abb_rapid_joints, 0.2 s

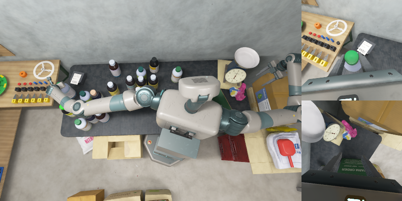R joints 58 63 -48 88 85 -105 -103, 567 -499 1158, -10 14 -98, -84 -55 0, 80. L joints 123 123 -123 44 102 -40 -34, 77 1060 1016, 40 48 -78, 77 -64 0, 53. Torso joints 927. Base. Camera -216 107 2279, 30 12 -95, 32 -95 -2
T_ROB_R: MoveAbsJ [58.4,63.1,-47.9,87.5,85.5,-104.9,-103.1], vmax, fine, tool0;
T_ROB_R: g_MoveTo 79.9;
T_ROB_L: MoveAbsJ [123.0,122.7,-123.0,44.2,102.0,-40.0,-34.0], vmax, fine, tool0;
T_ROB_L: g_MoveTo 52.6;
Set_torso [926.9];
Set_base [0.0,0.0,0.0];

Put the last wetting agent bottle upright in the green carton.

T_ROB_R: MoveAbsJ [58.3,63.1,-47.9,87.3,85.4,-104.8,-103.4], vmax, fine, tool0;
T_ROB_L: MoveAbsJ [108.2,123.5,-111.8,54.2,101.3,-42.0,-25.1], vmax, fine, tool0;
T_ROB_L: g_MoveTo 42.8;
Set_base [0.2,0.1,0.0];
